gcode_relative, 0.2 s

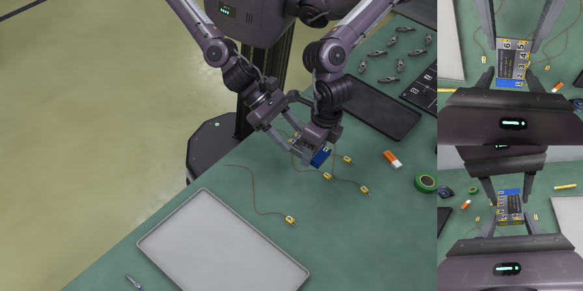R 453 356 167, 10 85 -52, 99 -12 0, 60. L 462 418 164, 0 -2 -100, -99 12 0, 68. Camera 1217 590 1059, -55 -33 -77, -53 85 2

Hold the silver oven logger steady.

T1 G91 G1 X0.4 Y0.2 Z-0.2 A0.0 B0.0 C0.0 S38.8
T2 G91 G1 X0.0 Y0.0 Z0.0 A0.0 B0.0 C0.0 S80.7
